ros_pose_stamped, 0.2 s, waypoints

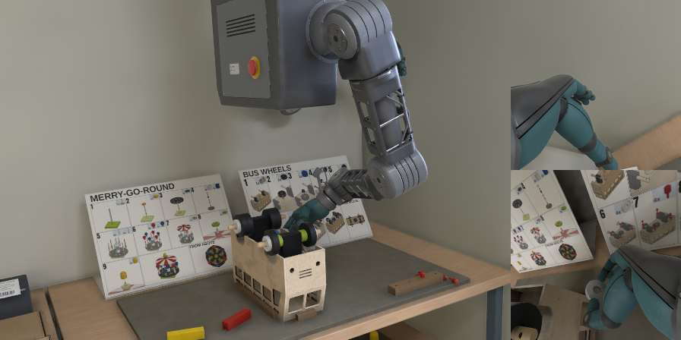R 94 166 120, -83 -21 -51, 4 90 -43, 18, tips 17 24 106, 17 70 107, 7 44 66, -10 41 59. L 495 190 552, 0 0 -100, -100 0 0, 96, tips 15 12 123, 21 -106 124, 4 -106 125, -13 -107 122. Base. Camera -603 -1075 589, 43 88 -19, 89 -45 -6
right_pose: {position: {x: 0.0936, y: 0.1662, z: 0.1200}, orientation: {x: -0.120, y: -0.862, z: 0.184, w: 0.457}}
right_gripper: {position: 0.0183}
right_thumb: {thumb_x: 0.0168, thumb_y: 0.0235, thumb_z: 0.1062}
right_index: {index_x: 0.0169, index_y: 0.0700, index_z: 0.1072}
right_middle: {middle_x: 0.0066, middle_y: 0.0436, middle_z: 0.0661}
right_ring: {ring_x: -0.0099, ring_y: 0.0414, ring_z: 0.0587}
left_pose: {position: {x: 0.4954, y: 0.1899, z: 0.5521}, orientation: {x: 0.707, y: -0.707, z: 0.000, w: 0.000}}
left_gripper: {position: 0.0960}
left_thumb: {thumb_x: 0.0151, thumb_y: 0.0120, thumb_z: 0.1231}
left_index: {index_x: 0.0211, index_y: -0.1057, index_z: 0.1242}
left_middle: {middle_x: 0.0040, middle_y: -0.1062, middle_z: 0.1253}
left_ring: {ring_x: -0.0125, ring_y: -0.1069, ring_z: 0.1215}
base: {forward: 0.0000, left: 0.0000, turn_left: 0.000}

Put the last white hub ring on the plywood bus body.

right_pose: {position: {x: 0.0939, y: 0.1594, z: 0.1311}, orientation: {x: -0.169, y: -0.820, z: 0.208, w: 0.506}}
right_gripper: {position: 0.0034}
right_thumb: {thumb_x: 0.0169, thumb_y: 0.0265, thumb_z: 0.1056}
right_index: {index_x: 0.0179, index_y: 0.0665, index_z: 0.1062}
right_middle: {middle_x: 0.0066, middle_y: 0.0436, middle_z: 0.0666}
right_ring: {ring_x: -0.0099, ring_y: 0.0410, ring_z: 0.0589}
left_pose: {position: {x: 0.4955, y: 0.1896, z: 0.5520}, orientation: {x: 0.707, y: -0.707, z: 0.000, w: 0.000}}
base: {forward: -0.0002, left: 0.0000, turn_left: 0.000}
